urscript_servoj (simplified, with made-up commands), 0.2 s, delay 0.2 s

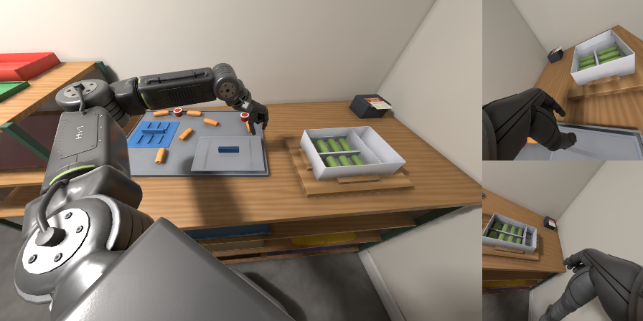R joints 15 132 17 108 -55 70 -153, 399 -316 389, 0 0 -100, 100 0 0, 81, tips 13 -10 103, 18 89 104, 3 90 105, -11 90 102, -24 88 86. L joints 99 67 -95 110 86 -55 29, 529 235 128, -4 -15 -99, -94 33 -1, 20, tips 12 -17 105, 13 -62 106, 5 -37 62, -8 -33 55, -18 -32 50. Torso joints 625. Base. Head 33 48. Camera 118 43 473, 56 36 -75, 54 -84 0
right: servoj([0.2663, 2.2993, 0.2987, 1.8925, -0.9586, 1.2254, -2.6764])
right: rq_move(0)
right: set_thumb([0.013, -0.010, 0.103])
right: set_index([0.018, 0.089, 0.104])
right: set_middle([0.003, 0.090, 0.105])
right: set_ring([-0.011, 0.090, 0.102])
right: set_little([-0.024, 0.088, 0.086])
left: servoj([1.7349, 1.1728, -1.6561, 1.9223, 1.4950, -0.9540, 0.5119])
left: rq_move(193)
left: set_thumb([0.012, -0.017, 0.105])
left: set_index([0.013, -0.062, 0.106])
left: set_middle([0.005, -0.037, 0.062])
left: set_ring([-0.008, -0.033, 0.055])
left: set_little([-0.018, -0.032, 0.050])
set_torso([0.625])
set_base([0.000, 0.000, 0.0000])
set_head([0.5729, 0.8440])

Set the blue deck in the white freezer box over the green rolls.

right: servoj([0.2651, 2.3002, 0.2989, 1.8925, -0.9594, 1.2247, -2.6762])
left: servoj([1.7501, 1.4687, -1.6517, 1.9534, 1.5169, -0.9952, 0.4332])
left: rq_move(195)
left: set_index([0.012, -0.061, 0.105])
left: set_little([-0.018, -0.033, 0.049])
set_base([0.000, 0.000, -0.0001])
